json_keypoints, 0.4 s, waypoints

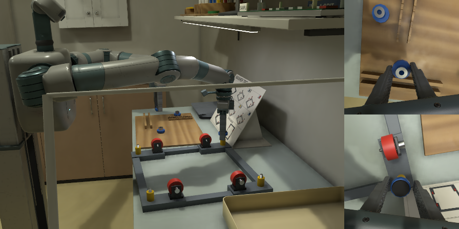R 763 25 71, -1 0 -100, 30 95 -1, 54. L 508 476 83, 0 -3 -100, 31 -95 3, 40. Base. Camera 401 -1333 594, 10 95 -29, 99 -11 -3
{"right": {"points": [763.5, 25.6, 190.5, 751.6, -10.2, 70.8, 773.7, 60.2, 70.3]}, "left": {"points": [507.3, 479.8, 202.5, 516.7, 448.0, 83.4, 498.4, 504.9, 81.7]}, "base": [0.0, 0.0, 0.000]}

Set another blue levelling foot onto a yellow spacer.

{"right": {"points": [763.7, 26.0, 191.1, 781.0, -7.4, 71.3, 745.7, 57.5, 70.9]}, "left": {"points": [509.6, 418.9, 257.8, 516.8, 368.5, 148.6, 511.5, 387.2, 141.6]}, "base": [0.1, 0.0, -0.001]}
